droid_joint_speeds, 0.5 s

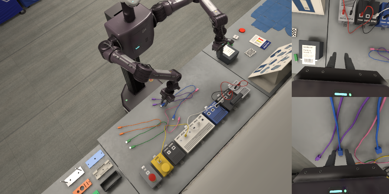R joints 94 -4 -133 81 -71 10 -93, 441 -95 20, -3 -40 -91, 100 -7 0, 30. L joints 114 73 -113 99 -75 0 -65, 515 412 212, 25 0 -97, 0 -100 0, 26. Torso joints 760. Base. Camera 946 -539 1438, -40 24 -88, 67 74 -10

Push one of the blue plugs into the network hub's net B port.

[0.00, 0.00, 0.00, 0.00, 0.00, 0.00, 0.00, 1.00, 0.00, 0.00, 0.00, 0.00, 0.00, 0.00, 0.00, 0.76, 0.000, 0.000, 0.000, 0.000]
